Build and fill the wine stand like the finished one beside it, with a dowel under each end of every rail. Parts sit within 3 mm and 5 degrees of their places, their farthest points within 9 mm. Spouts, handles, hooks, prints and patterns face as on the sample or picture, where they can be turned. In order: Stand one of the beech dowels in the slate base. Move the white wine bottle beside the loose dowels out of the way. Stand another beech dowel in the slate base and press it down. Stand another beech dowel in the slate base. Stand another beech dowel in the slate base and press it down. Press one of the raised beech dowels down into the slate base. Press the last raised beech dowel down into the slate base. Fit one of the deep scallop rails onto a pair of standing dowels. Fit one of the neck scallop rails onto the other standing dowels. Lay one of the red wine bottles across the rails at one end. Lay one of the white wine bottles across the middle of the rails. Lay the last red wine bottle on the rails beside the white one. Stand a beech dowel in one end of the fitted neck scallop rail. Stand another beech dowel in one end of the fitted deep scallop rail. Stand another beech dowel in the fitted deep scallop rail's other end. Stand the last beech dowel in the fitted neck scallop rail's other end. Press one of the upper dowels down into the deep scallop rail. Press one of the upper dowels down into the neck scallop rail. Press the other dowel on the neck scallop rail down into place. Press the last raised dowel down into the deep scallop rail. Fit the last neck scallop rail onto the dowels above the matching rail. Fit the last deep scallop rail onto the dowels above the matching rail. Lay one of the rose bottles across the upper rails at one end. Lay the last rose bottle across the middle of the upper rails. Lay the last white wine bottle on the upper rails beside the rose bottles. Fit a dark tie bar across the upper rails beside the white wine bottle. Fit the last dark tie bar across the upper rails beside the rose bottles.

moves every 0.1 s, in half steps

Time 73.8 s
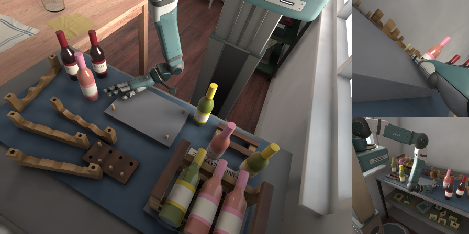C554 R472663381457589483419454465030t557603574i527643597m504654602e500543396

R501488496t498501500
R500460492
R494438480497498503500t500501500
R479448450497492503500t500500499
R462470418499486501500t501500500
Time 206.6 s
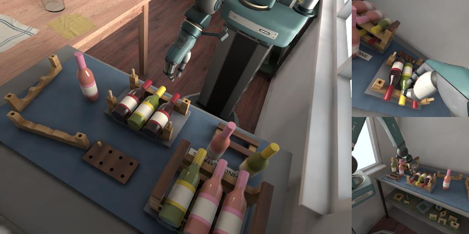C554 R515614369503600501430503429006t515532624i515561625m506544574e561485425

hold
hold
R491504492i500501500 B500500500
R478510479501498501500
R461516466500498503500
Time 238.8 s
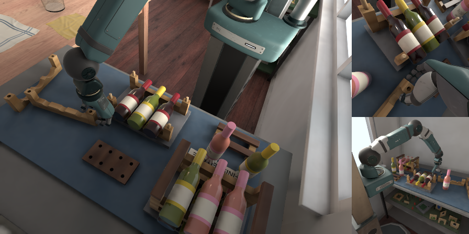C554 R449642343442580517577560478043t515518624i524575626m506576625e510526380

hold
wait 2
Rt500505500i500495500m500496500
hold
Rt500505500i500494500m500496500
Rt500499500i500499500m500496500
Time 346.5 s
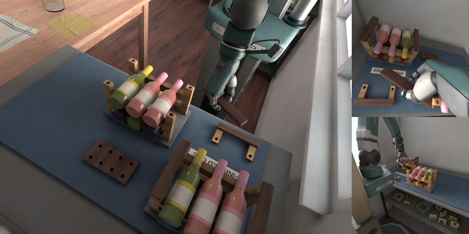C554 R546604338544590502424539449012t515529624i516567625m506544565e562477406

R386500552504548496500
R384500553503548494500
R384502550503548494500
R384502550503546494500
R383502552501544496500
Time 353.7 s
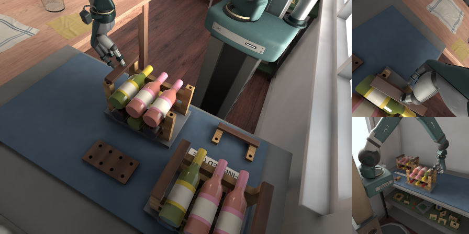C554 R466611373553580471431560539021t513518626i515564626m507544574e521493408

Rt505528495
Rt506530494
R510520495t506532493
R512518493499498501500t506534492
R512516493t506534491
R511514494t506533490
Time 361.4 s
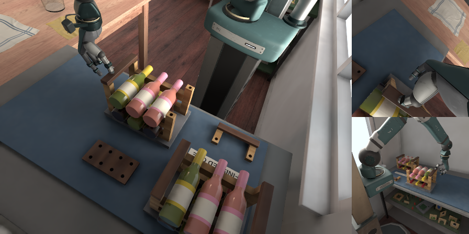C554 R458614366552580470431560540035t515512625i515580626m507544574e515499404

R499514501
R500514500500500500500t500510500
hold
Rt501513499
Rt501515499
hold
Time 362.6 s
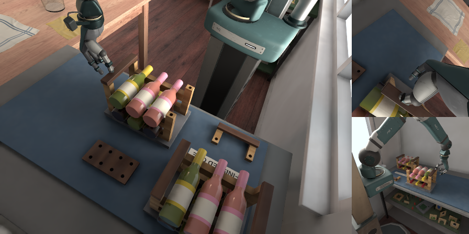C554 R459612368552580469431560541026t517521624i515580626m507544574e517498405

R524500530500498500500t499507499
R524504530t498503500
R521508525t497500500
R512516517t497499500
R504520507t497498500
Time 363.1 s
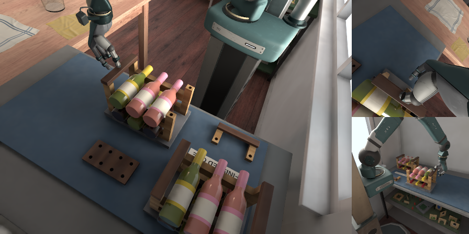C554 R464613374552580470431560540026t516521624i515580626m507544574e519494408

R500522503t497498500
R500522503t497499500
R501526501500498500500
R503528500
hold
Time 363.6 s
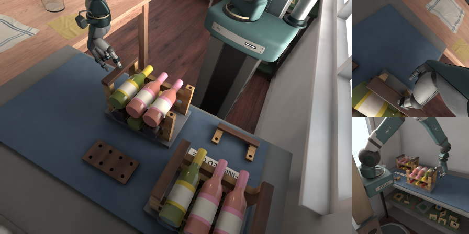C554 R462615375552580470431560540039t515508624i515580626m507544574e517497407

Rt498510501
Rt498513501
Rt499515501
R513516498t499516500
R514506497t499517500
R515490495t499505500i500495499
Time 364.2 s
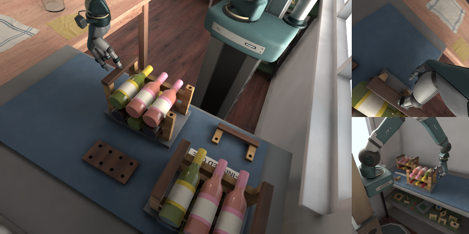C554 R463615375553579470431561540035t515512625i515580626m507544574e517496408

R514464494t500499500i500495500
R514438494497498506500t500494500i500495500
R524416489497490509500t500501500i500499500
R543414483496482510500t500508499i500496499m500500499
R571442471496476510500t500505500i500498500m499500500
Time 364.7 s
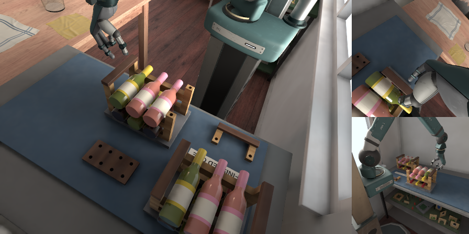C554 R470598372550582472425557533029t515515624i515573625m507544573e529487411

R592478463496472510500t500505500
R603506457496470507500t500504500m500500501
R602520456497468506500t500505500
R602528456497468506500t500502500i500497500
R603530457497466506500t501508499i501491498m500500498
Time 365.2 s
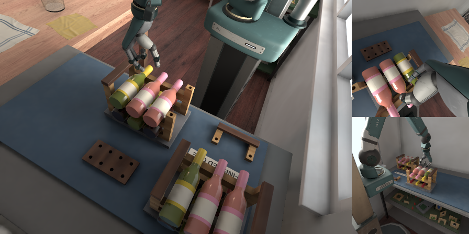C554 R496601362551585484415553509023t515520624i515571625m506544574e543480410

R605530458496466507500t500503500i500497500m499500500
R605532458496464507500t500501500i500503500
R605534458495462506500i499505501m500500501
R606534460495462506500
R606534460493460507500
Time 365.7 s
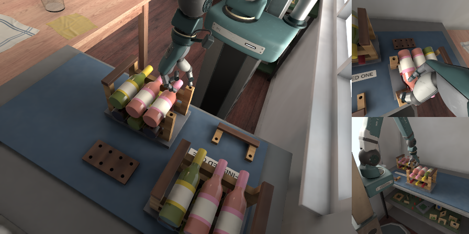C554 R522609353549587497415547478021t515522624i515572626m506544574e551479406

R608536461493460507500
R608538461492458506500
R609536463492458506500
R611536464492458506500
R612538465492458506500
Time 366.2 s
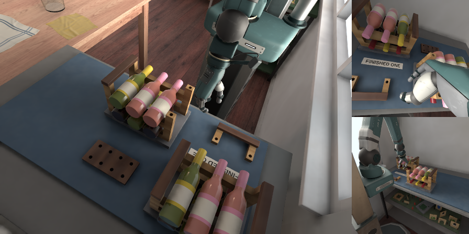C554 R548619345543590508427540444021t515522624i515572626m506544574e557481397

R612540468490456505500
R612540471490456505500
R607550474490460505500
R594560479489464503500
R569570485492472503500
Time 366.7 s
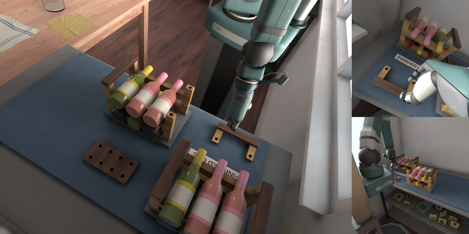C554 R572631339534593515450531419021t515522624i515572626m506544574e566488382

R542570490493482502500
R521556495493492502500
R507540498494496500500
R503520500
hold
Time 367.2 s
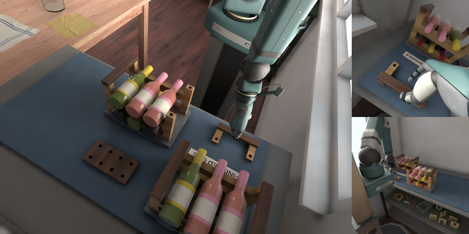C554 R576642338532594513455528415021t515522624i515572626m506544574e569498370

R500500500
hold
R500502500
R503512503
R507524507500498500500
R510528507500496500500
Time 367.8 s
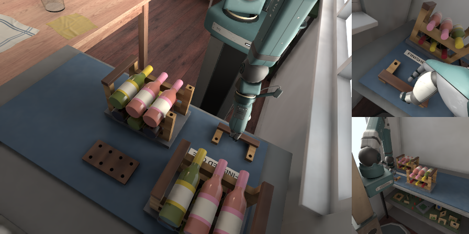C554 R577645339532594514456528415021t515522624i515572626m506544574e569500368

R510526504
R506516503
hold
hold
hold
Rt500505500i500494500
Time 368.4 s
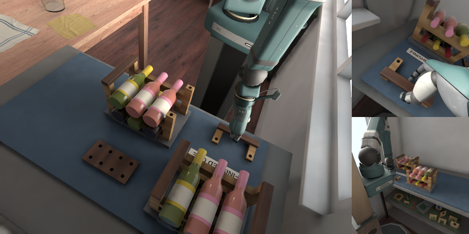C554 R578648339532594514456528414021t515522624i515572626m506544574e570504365

hold
Rt500505500i500494500
Rt499504500i500494500
Rt500504500i500499500
Rt500501500i500496499
Rt500505499i501492498m500500498
R500502500i501491498m500500497
Rt500507498i501491498m500500497
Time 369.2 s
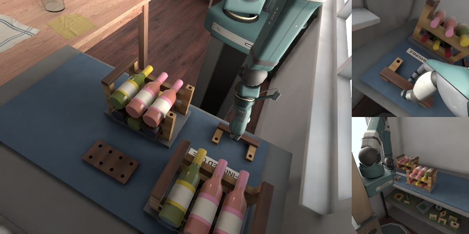C554 R578648339532594514456528414013t515527625i515566626m506544571e570504365

Rm500500497
Rt501507498m500500497
Rm500500497
Rm500500497
R500492500
R500480500m500500497
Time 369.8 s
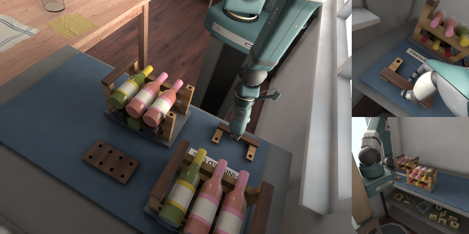C554 R578648339532594514456528414012t515527624i515566626m507544567e570503365

R500466500
R500456497
R493444496501506499500
R476432494504518496500
R455428496505532491500
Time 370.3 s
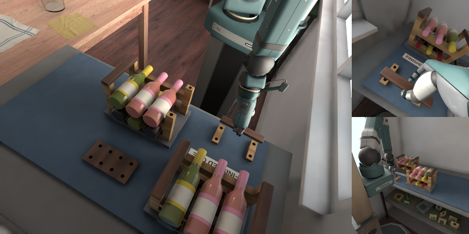C554 R576636338534593513452529417012t516528624i515566626m507544565e569493376

R434430504505548489500
R421440511507558487500
R416448514508562486500
R414454515508562486500
R413458517505562486500
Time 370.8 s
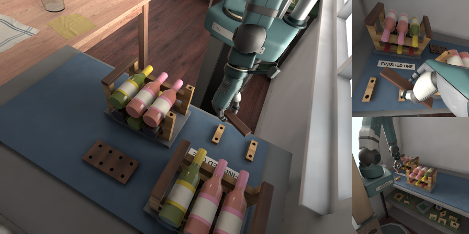C554 R558620340548588498423541450012t516528624i515566626m507544565e562482392

R411458518504562487500
R411458518505562486500
R411458518505562486500
R410458520504562487500
R410460520504562487500
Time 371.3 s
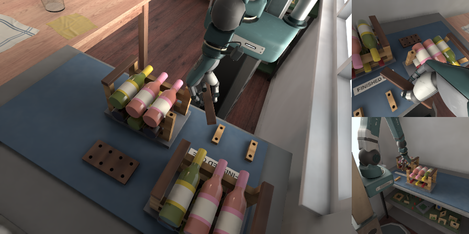C554 R537609343550582473414552498012t516528624i515566626m507544565e558478404

R411462518504562487500
R418474517505556489500
R431492515504546490500
R451510511503532494500
R472522507500516497500
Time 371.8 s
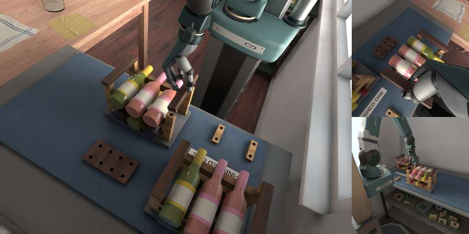C554 R519604346542579455427558536012t516528624i515566626m507544565e554478407

R490522505500506500500
hold
hold
hold
R499504499500498500500
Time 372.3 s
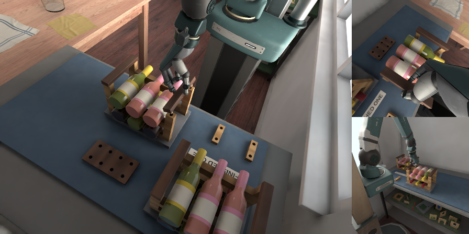C554 R518607347541579454428559538012t516528624i515566626m507544565e552479405

R500510497500496500500
R500510497
R499508499500498500500
R500508500
R500508500
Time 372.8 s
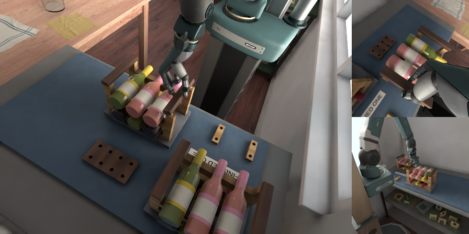C554 R518610346541579455428558536012t516528624i515565626m507544565e550480403

R500506500
hold
hold
hold
Rt499506499m500501499
hold
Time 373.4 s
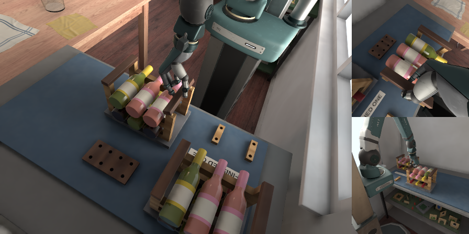C554 R518610346541579455428558536012t515528624i515565626m507545564e550480403

R501502499
Rt500505499i501494499
Rt500502500i500498500
Rt500499500i500501500
Rt500496500i500503500
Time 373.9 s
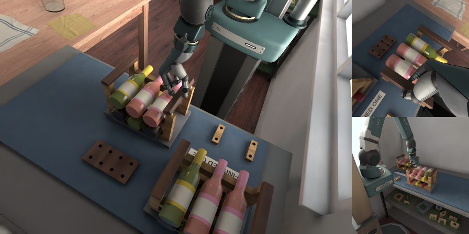C554 R518610346541579455428558536014t515527624i515566626m507545564e550480403

Ri500503500
hold
Rt501500500i500502500m500500502
Rt500501500m500499505
Rm500499505
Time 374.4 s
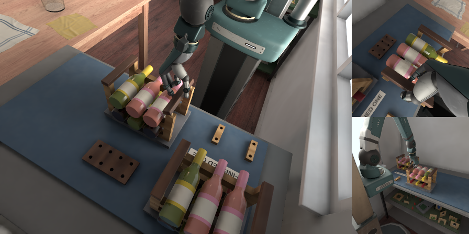C554 R518610346541579455428558536018t515524624i515570626m507544567e550480403

Rm500498504
Rt500499500m500499504
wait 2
Rm500500502
hold
Rm500501502
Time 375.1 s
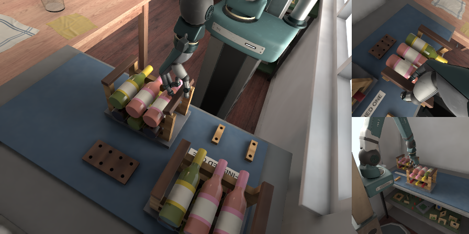C554 R518610346541579455428558536018t515524624i515570626m507543573e550480403

hold
hold
R500496500
R500492500
R501488499
R501488499
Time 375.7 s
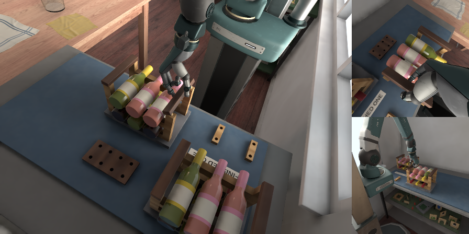C554 R518609346541579455427558536018t515524624i515570626m507544574e551480404

R500488500i500499499
R500488500
R500488500
R500490500
R500494500
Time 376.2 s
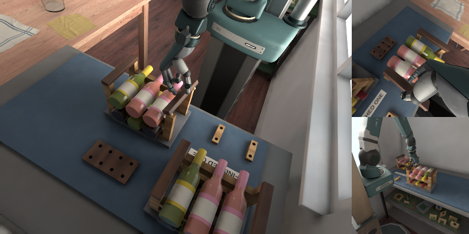C554 R518606346541579455427558536018t515524624i515570625m507544574e552479406

hold
hold
R502502504
R500506508
R502508510
R504510507
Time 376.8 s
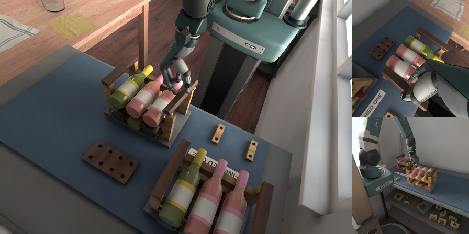C554 R518607347541579455427558536018t515524624i515570625m507544574e552479406

R507510504
R509510503
R509508503500498500500
R506508503
R504506501
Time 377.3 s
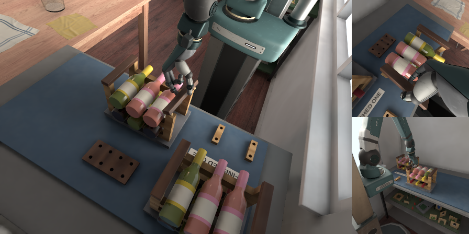C554 R520609348542579455427558536018t515524624i515570625m507544574e552479405

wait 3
Rt500504500i500496500
hold
Rt500504500
Rt500504500i500496500
Rt500501500i500499500
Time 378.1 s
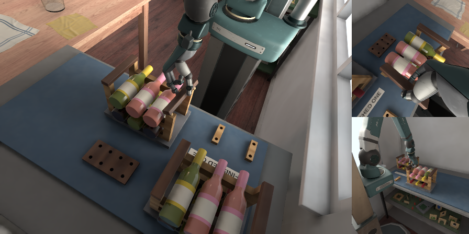C554 R520609348542579455427558536013t515527624i515566625m507544574e552479405

Rt500504499i501496499m500500499
Rt500506498i501495498m500500497
Rt500507498i501493498
Rm500500497
Rm500500497
Ri501494499m500500497
Rm500500497
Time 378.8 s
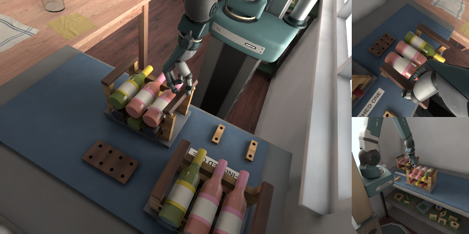C554 R520609348542579455427558536011t515528624i515566625m507544569e552479405

hold
R499498501m500500497
R494498503500502500500
R493500504
R493502504500502500500
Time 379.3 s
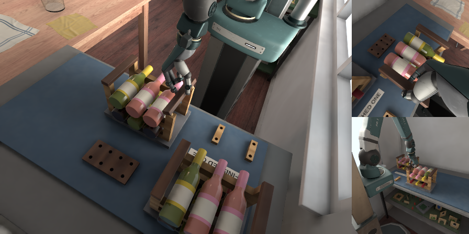C554 R519609349541579455428558537011t515528624i516566625m507544565e551479405

R494504503
R499506501
Rt502506499m500501499
hold
R500502500
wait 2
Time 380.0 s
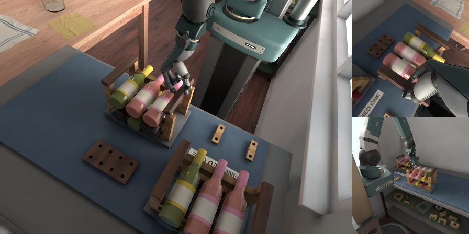C554 R519610349541579455428558537013t514527624i516566625m507545564e551479404

Rt501503499i500497499
Rt500501500i500501500
Rt500498500i500503500
Rt500497500i500503500
Ri500502500
Rm500500502
Rt501499500i500501500m500499505
Rt501499500i500501500m499499507
Ri500501500m499499506
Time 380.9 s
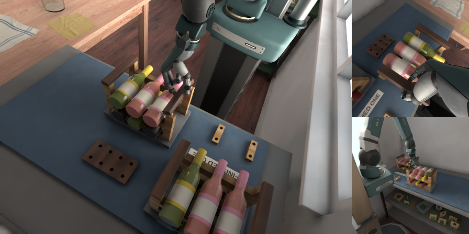C554 R519610349541579455428558537017t515524624i516569625m506544570e551480404

Rm500500505
Ri499501500m500500502
Rm500500502
hold
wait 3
R496494502500502500500
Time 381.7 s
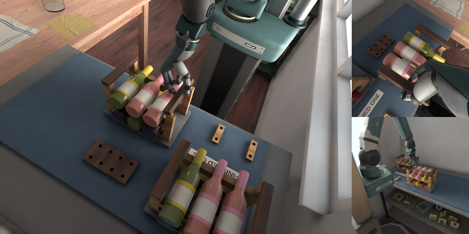C554 R519610349541579455428558537018t515524624i515571625m506543574e551479404

R493488504
R490484505500504500500
R490484505t500504500i500495500
R489488503500502500500i500491500
R487494502500502500500i500496500
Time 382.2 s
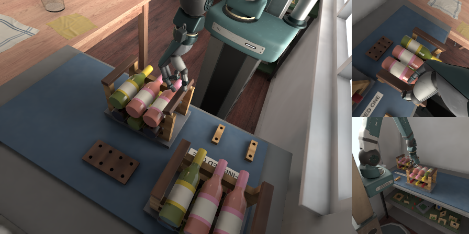C554 R516607350540579454429558539012t515527624i515565625m506543574e552478407

R487500499t500503500i500495500
R489504498500502500500t500503500
hold
Rt500503500i500498500
Ri501497499
Ri500499500
Rt500502499i501496499
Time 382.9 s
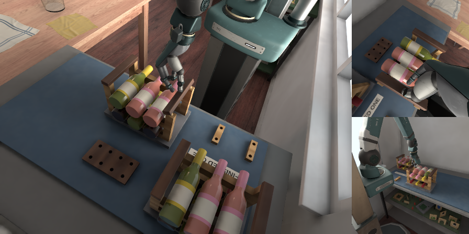C554 R514607350539579453429558539005t516532624i516560625m506543574e551479406

R503502503i500498500
R504506504t500510497i501491497m500500498
R506508503t501516495i502485494m500500497
R504508501t501516495i502485494m500500497
R506506500t499492503i498509503m500500502
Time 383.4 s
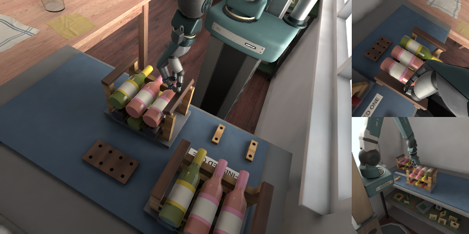C554 R515608350539579453429558539000t516541621i517551622m506543571e550479406

R507506498500498500500m500500502
R508506497t499490503i498510503m500500502
R510508495t499490503i498511503m500500501
R510508495500498500500t499489503i498512503
Rt499489503i498513504
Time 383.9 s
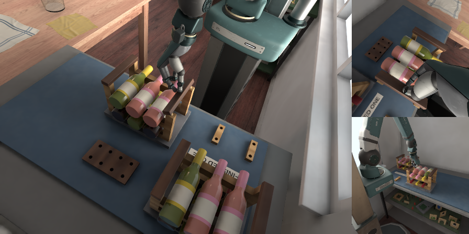C554 R516608350539579453428558538000t516537623i517555623m506543574e551479406

Rt499489503i498514504
Rt498489502i498514503
Ri498515503
R506510497501500499500t498493501i499509502
R497498503t499494500i500501499
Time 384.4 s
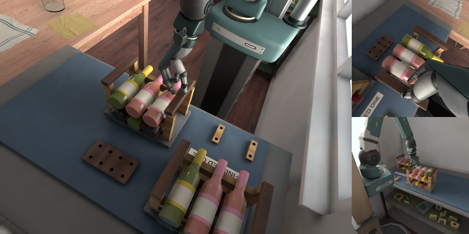C554 R517609349540579454428558538016t515525626i515569627m506543574e551479405

R493492504500502500500t499497499i500497498
R492492503t500500499i500497499
R492496500500502500500t500504499
R492500500500502500500t501505499
R490500499
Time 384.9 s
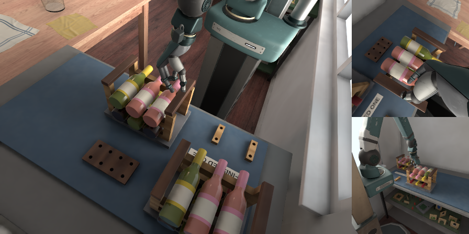C554 R515608350539579453429558539014t515526625i515566626m506543574e551479406

R490500499
hold
hold
hold
R503500500t500504500i500495499
R504498498
